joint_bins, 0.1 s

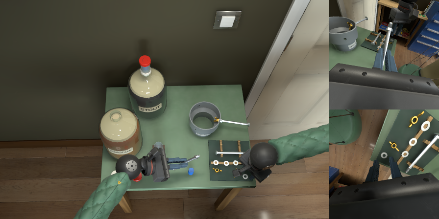R joints 94 33 -103 125 -94 79 154, 572 -6 63, 0 1 -100, 88 47 1, 27. L joints 63 73 -73 118 -35 47 -77, 636 239 141, 0 -94 -34, -100 0 0, 8. Torso joints 551. Base. Camera 299 372 1297, 44 -8 -90, -19 -98 0

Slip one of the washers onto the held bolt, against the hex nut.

128 128 128 128 128 128 128 64 128 128 128 128 128 128 128 0 128 128 128 128
